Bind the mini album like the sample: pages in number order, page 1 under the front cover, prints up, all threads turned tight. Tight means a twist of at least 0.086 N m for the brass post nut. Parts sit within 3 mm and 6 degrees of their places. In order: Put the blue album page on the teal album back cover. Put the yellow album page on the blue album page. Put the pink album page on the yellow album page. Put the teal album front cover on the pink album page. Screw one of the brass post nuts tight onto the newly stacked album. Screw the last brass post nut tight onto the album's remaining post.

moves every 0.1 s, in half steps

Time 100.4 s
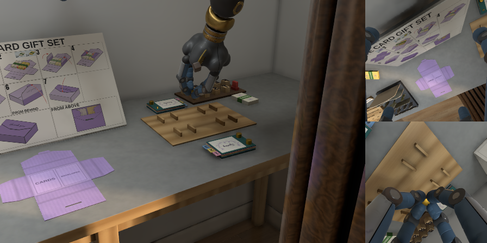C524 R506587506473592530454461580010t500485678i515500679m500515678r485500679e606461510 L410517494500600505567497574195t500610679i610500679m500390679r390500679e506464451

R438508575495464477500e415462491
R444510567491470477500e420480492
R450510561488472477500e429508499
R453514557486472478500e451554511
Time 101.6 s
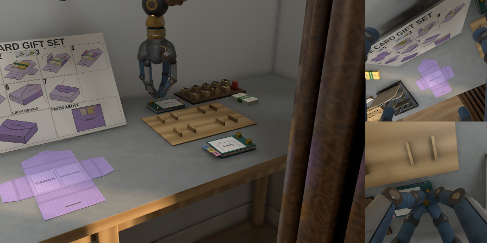C524 R480601538500600499411501545010t500485678i515500679m500515678r485500679e571487510 L409517493500600505567497574195t500610679i610500679m500390679r390500679e506463451

hold
hold
R498512501
R494528501
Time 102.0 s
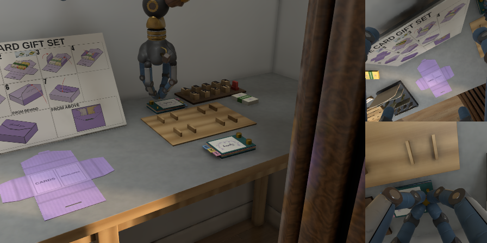C524 R479603539500600500411500545010t500485678i515500679m500515678r485500679e571488510 L410517493500600505567497574195t500610679i610500679m500390679r390500679e506463451

R494536501
R496534500
R498526497
R500514496
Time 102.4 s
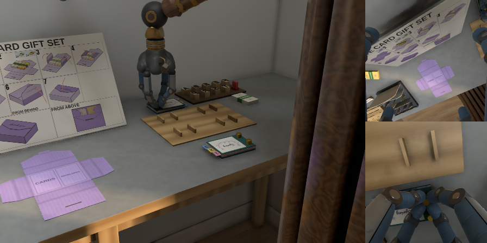C524 R478609539500600500411500545010t500485678i515500678m500515678r485500679e568493509 L409517493500600505567497574195t500610679i610500679m500390679r390500679e506464451

R501504497
R501504497
hold
hold
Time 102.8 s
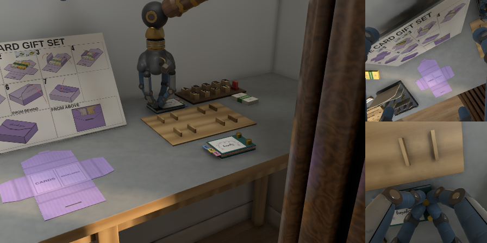C524 R478609539500600500411500545010t500485678i515500678m500515678r485500679e568493509 L410517493500600505567497574195t500610679i610500679m500390679r390500679e506464451

hold
R499502498
hold
R500502496i484500490r518500489
hold
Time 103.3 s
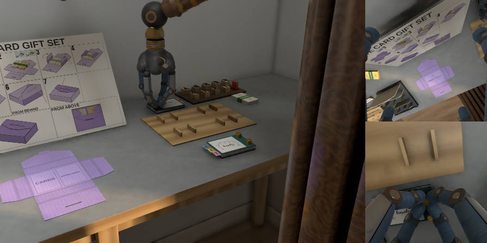C524 R478609539500600500411500545010t500485678i515500678m500515678r485500679e568493509 L410517493500600505567497574195t500610679i610500679m500390679r390500679e506464451

R500502496
R501502495
hold
hold
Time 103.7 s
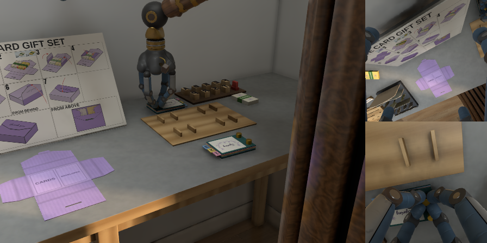C524 R478609539500600500411500545010t500485678i515501678m500515678r485500679e568493509 L409517493500600505567497574195t500610679i610500679m500390679r390500679e506464451

R502502496
hold
R502502499
hold
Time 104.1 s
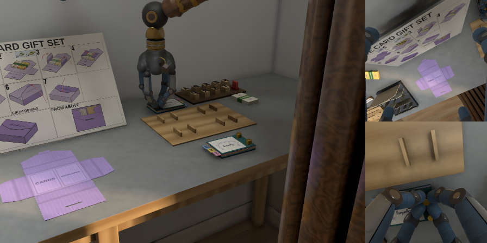C524 R479609539500600500411500545010t500485678i515501678m500515678r485500679e568493509 L409517493500600505567497574195t500610679i610500679m500390679r390500679e506464451

Ri484498491m501484490r518501489
R499502498
hold
R500502496
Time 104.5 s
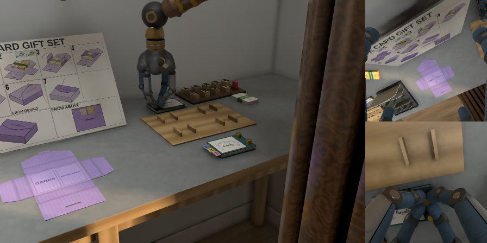C524 R478609539500600500411500545010t500485678i515500678m500514678r486500678e568493509 L409517493500600505567497574195t500610679i610500679m500390679r390500679e506464451

hold
R501504497
hold
hold
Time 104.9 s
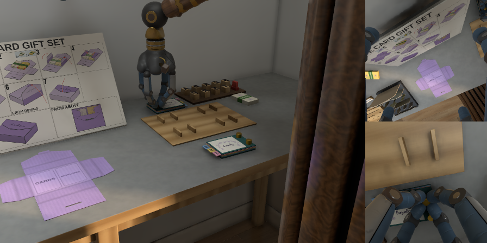C524 R478609539500600500411500545010t500485678i515500678m500515678r486500678e568493509 L410517493500600505567497574195t500610679i610500679m500390679r390500679e506464451

R501504495502538499500
R501504495500578500500
R500504496500594500500
R500504496500594500500
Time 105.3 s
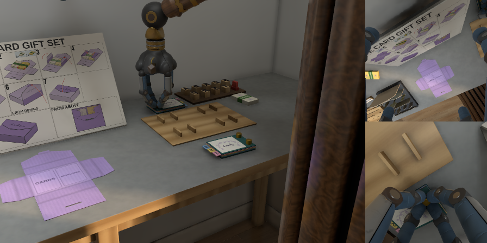C524 R478610539500600500440500580010t500485678i515500678m501515678r486500678e568492509 L410517493500600505567497574195t500610679i610500679m500390679r390500679e506464451

R500504496500594500500e482494494
R501500497500594500500
R501498497500594500500t500512493i483500491m500485492r517499490
R501498497500596500500
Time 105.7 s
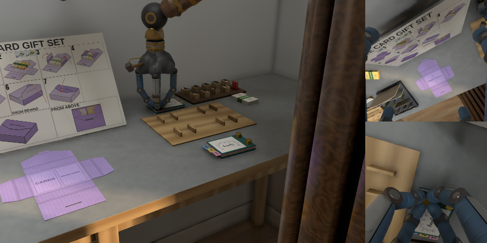C524 R478610539500600500507500600010t500485678i515500679m501514678r486501678e566489508 L409517493500600505567497574195t500610679i610500679m500390679r390500679e506463451

R501500497501598502500
R501500497501598502500
R501500497500598500500
R499500498500598500500
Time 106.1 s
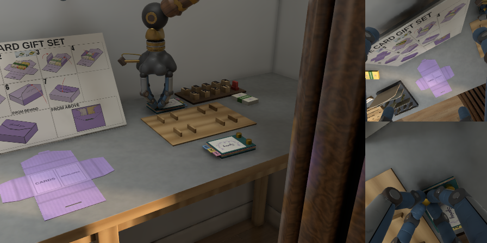C524 R478610539500600500573500569010t500485678i515500679m501515678r486501678e564487508 L410517493500600505567497574195t500610679i610500679m500390679r390500679e506463451

R499500498500598500500
R501500497500596500500
R501500497500596500500
R501500497500598500500e479492492
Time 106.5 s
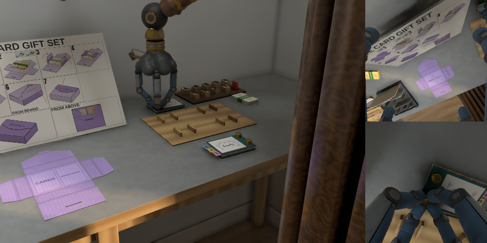C524 R478610539500600500600500502010t500485678i515500679m501515678r486500678e562484507 L409517493500600505567497574195t500610679i610500679m500390679r390500679e506463451

R501500497500598500500
R502500499500598500500
R502500499500598500500
R501500497500598500500
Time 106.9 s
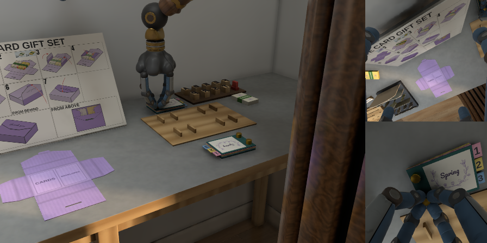C524 R478610539500600500574500433010t500485678i515500679m501515678r486500678e559480506 L409517493500600505567497574195t500610679i610500679m500390679r390500679e506463451

R501500497500596500500
R501500497500598500500
R501500497502602499500
R501500497500602500500t500513492i483501490m499485491r517498490e468492486
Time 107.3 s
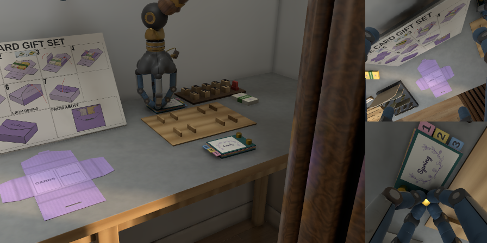C524 R478610539500600500508500400010t500485678i515500679m501515678r486500678e555477504 L409517493500600505567497574195t500610679i610500679m500390679r390500679e506463451

R502500499500600500500
R501500497500572500500
R501500497500530500500
hold
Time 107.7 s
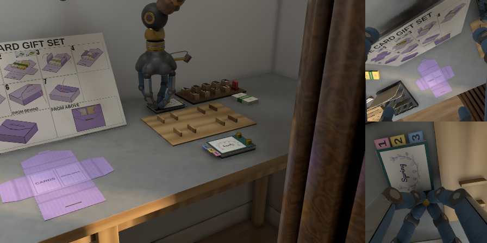C524 R478610539500600500458500409010t500485678i515501679m500515678r485500678e552474502 L409517493500600505567497574195t500610679i610500679m500390679r390500679e506463451

hold
R501498497500496500500t500508495i489499494m500490495r511499494
R501496497500488500500t500502499i497500499m500497499r503500499e511528510
R502492496500454500500t500499500i501500500m500501500r499500500e540546523
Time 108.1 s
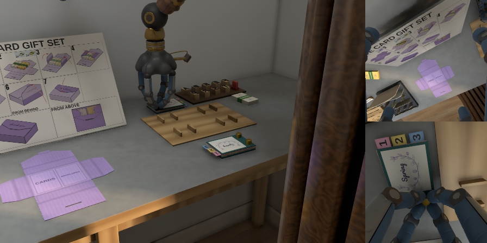C524 R478610539500600500461500408011t500485678i515501679m500515679r485500679e553475503 L409517493500600505567497574195t500610679i610500679m500390679r390500679e506463451

R502486496500420500500t500499500i501500500m500501500e556570531
R502482499500406500500t500499499i502500499m501502499r499500499e547562523
R500480500500404500500t500498499i502500499m501502499r498500499e525538510
R499480498501402502500t500497500i504500500m500504500r496500500
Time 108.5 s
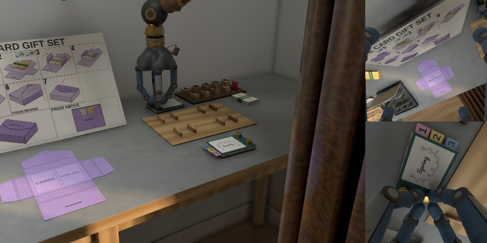C524 R479607539500600500526500403015t500483678i517501678m500517678r483500678e564483508 L410517494500600505567497574195t500610679i610500679m500390679r390500679e506463451

R499484494501402502500t500497501i504499501r496500501
R500484496500404500500t500498501
R501484497500404500500r498500500
R499486498500402500500t500499500m500501500
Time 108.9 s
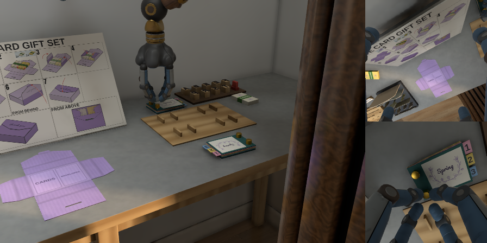C524 R478604539500600500584500446021t500480679i521500679m500520678r480500679e567485509 L409517493500600505567497574195t500610679i610500679m500390679r390500679e506463451

R501486497500402500500t500499500
R501488497500404500500
R501492497500404500500
R498494497500402500500
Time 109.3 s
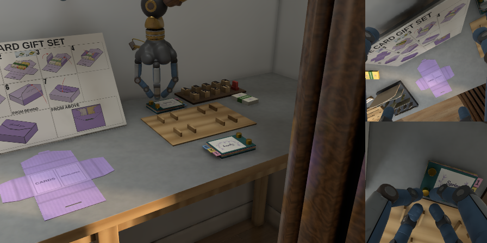C524 R478601539500600500598500517022t500479679i521500679m500521678r479500679e569486509 L409517493500600505567497574195t500610679i610500679m500390679r390500679e506463451

R499494498500410500500
R501496497500444500500
hold
hold
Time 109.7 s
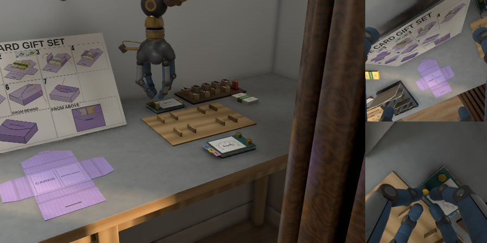C524 R478601539500600500582500558022t500479679i521500679m500521678r479500679e570488510 L409517493500600505567497574195t500610679i610500679m500390679r390500679e506463451

hold
R501504497500460500500t500505500i495500500m500496500r504500500e504536500
R501510497500420500500
R501514497500408500500t500505500i494500499m500496500r505500500
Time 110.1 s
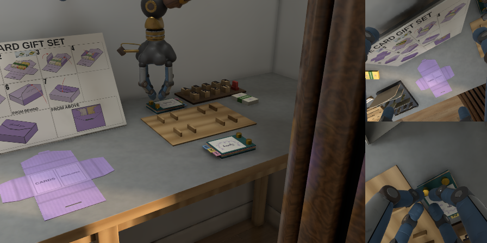C524 R479603539500600500561500579016t500483679i518500679m500519679r481500679e571492510 L409517493500600505567497574195t500610679i610500679m500390679r390500679e506464451

R499510498501406502500t500505500i494500499m500495500r505500500
R500510496500406500500t500505500i495500500m500495500r505500500
R500510496500406500500t500505500i495500500m500495500r505500500
R498508497500406500500t500505500i495500500m500495500r505500500
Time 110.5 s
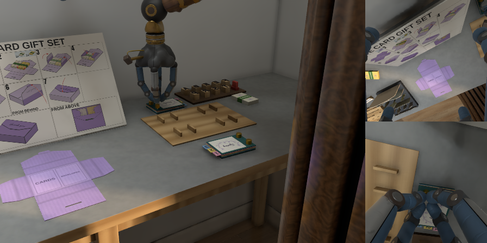C524 R478605539500600500495500600006t500488679i513500679m500514679r486500679e571495510 L409517493500600505567497574195t500610679i610500679m500390679r390500679e506464451

R501508497502406499500t500506500i494500500m500495500r506500500
R501508497500408500500i494499499m500494499r507500499
R501508497500444500500t500504498i495499498m500496498r505500498
R501508497500490500500t500508496i490499495m500491495r509500495
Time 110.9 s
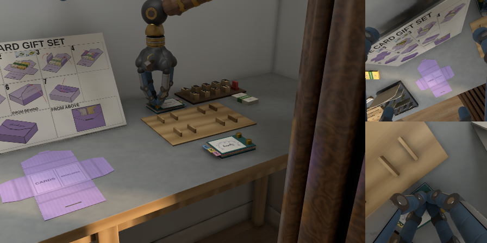C524 R478607539500600500439500579003t500490681i511501681m500513681r488500681e572497510 L409517493500600505567497574195t500610679i610500679m500390679r390500679e506464451

R501510497500538500500t500516491i478499487m500479488r521500487
R501510497502576499500t500526483i464499474m500465475r535499475
R502510499502594499500t500533476i455499462m500456464r545499463
R502510499500598500500
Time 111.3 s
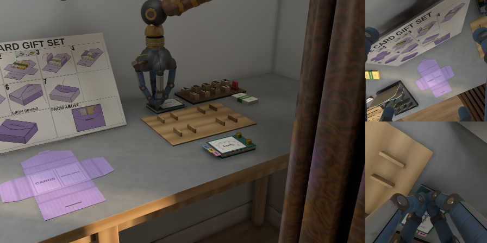C524 R478607539500600500480500598000t500492680i509501680m500510679r490501680e571497509 L410517493500600505567497574195t500610679i610500679m500390679r390500679e506464451

R502510499500598500500
R502510499500598500500r543499464
R502510499500598500500
R502510499500598500500
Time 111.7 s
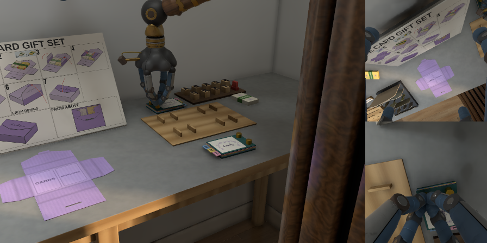C524 R478607539500600500550500586000t500492680i509501680m500510679r490501680e570496509 L410517493500600505567497574195t500610679i610500679m500390679r390500679e506464451

R501510497502598499500
R501510497502600499500
R501510497500600500500
R502510499500598500500
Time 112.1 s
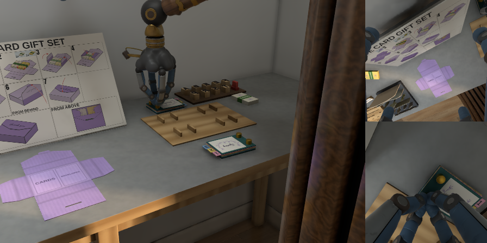C524 R478607539500600500595500530000t500492680i509501680m500510679r490501680e570495509 L410517493500600505567497574195t500610679i610500679m500390679r390500679e506464451

R501510497500598500500
R501510497502598499500
R501510497502598499500
R501510497501598502500
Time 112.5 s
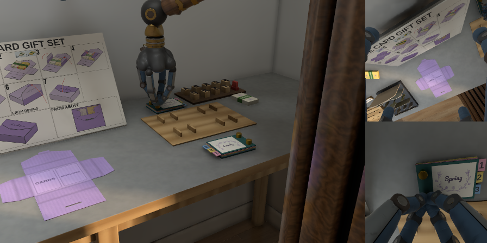C524 R478607539500600500591500460000t500493679i509501680m500510679r490501680e569493509 L410517493500600505567497574195t500610679i610500679m500390679r390500679e506464451

R501510497501598502500
R501510497500598500500
R499510498500598500500
R499510498500598500500
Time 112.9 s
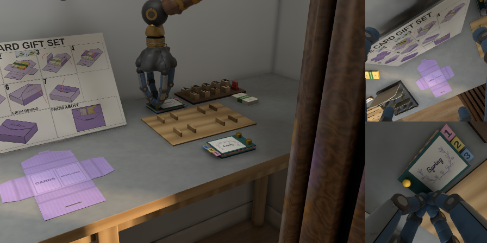C524 R478607539500600500541500409000t500493679i509502680m500510679r490501680e568492509 L410517493500600505567497574195t500610679i610500679m500390679r390500679e506464451

R499510498500598500500
R499510498500598500500
R499510498500596500500
R500510500500570500500
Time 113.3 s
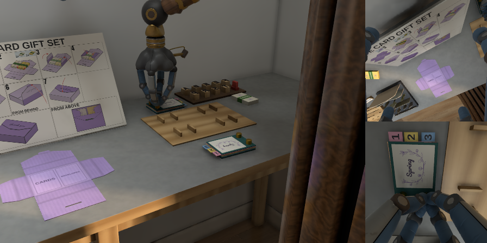C524 R478608539500600500471500404000t500493679i509501680m500510679r490501680e567490509 L410517493500600505567497574195t500610679i610500679m500390679r390500679e506464451

hold
R500510500502508499500
hold
R500510500500502500500
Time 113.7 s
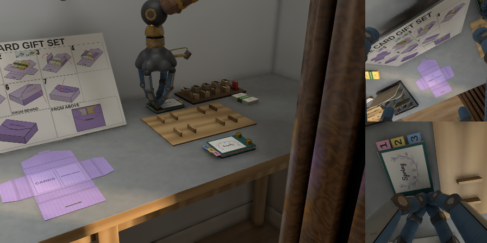C524 R478608539500600500459500409000t500493679i509501680m500510679r490501680e566489509 L410517493500600505567497574195t500610679i610500679m500390679r390500679e506464451

hold
hold
R501504497500500500500t500525481i462499470m500464471r536499471
R501496497500496500500t500506493i484499486m500484487r516499487
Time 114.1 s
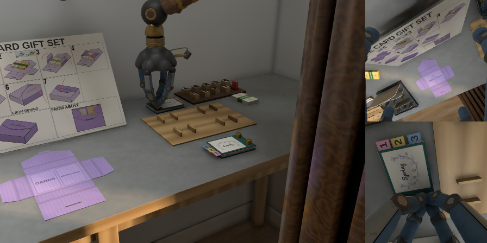C524 R478607539500600500460500409000t500492679i509501680m500510679r490501680e567489509 L409517493500600505567497574195t500610679i610500679m500390679r390500679e506464451

R501492497500468500500t500490499i506499497m500505498r494499498e510522501
R501488497501432502500t500485501i512499499m500511500r489500499e519544505
R503488498501412502500t500490501r490500501e518540503
R501490497502404499500e503522498
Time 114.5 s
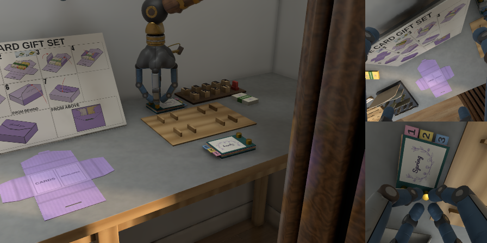C524 R479606539500600500511500401021t500479679i520500678m500519678r480500678e571494510 L410517493500600505567497574195t500610679i610500679m500390679r390500679e506463451

R499490498502404499500r497500501
R498490497500404500500
R501490497500404500500
R501488497500404500500
